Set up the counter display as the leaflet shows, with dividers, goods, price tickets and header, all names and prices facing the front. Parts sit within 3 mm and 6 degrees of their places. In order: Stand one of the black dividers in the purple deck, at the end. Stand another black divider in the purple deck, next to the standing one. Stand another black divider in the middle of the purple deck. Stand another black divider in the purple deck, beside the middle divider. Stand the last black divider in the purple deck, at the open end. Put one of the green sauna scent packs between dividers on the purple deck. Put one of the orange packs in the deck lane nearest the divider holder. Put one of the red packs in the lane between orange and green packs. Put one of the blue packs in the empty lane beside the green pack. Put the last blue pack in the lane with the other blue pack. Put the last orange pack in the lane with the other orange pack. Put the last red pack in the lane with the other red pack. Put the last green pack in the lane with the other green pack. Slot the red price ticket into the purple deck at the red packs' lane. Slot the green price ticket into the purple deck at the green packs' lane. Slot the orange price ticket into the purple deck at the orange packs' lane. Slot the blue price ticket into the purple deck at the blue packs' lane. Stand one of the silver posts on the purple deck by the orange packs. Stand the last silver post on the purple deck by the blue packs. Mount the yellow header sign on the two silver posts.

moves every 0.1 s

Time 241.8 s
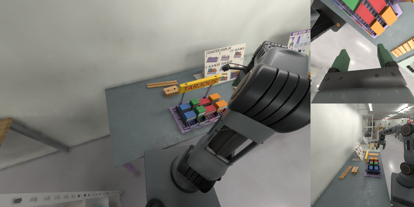C552 R608604352500600500533500594074e555539287

R510510477499511500500
R505512489500506500500
R502509497
hold
R500501500
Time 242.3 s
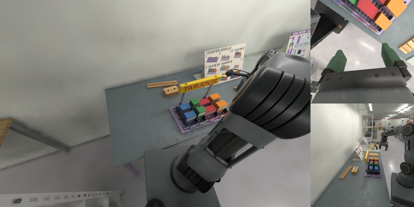C552 R610608345500600500543500590094e554538284

hold
hold
hold
hold
hold
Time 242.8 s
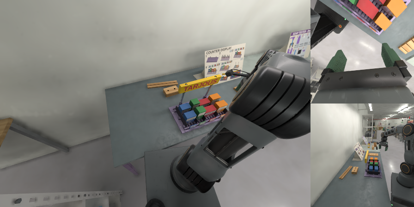C552 R610608345500600500543500590094e554538284

hold
hold
hold
hold
hold
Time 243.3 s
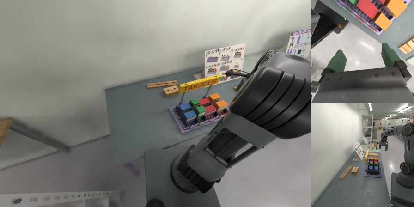C552 R610608345500600500543500590094e554538284

done
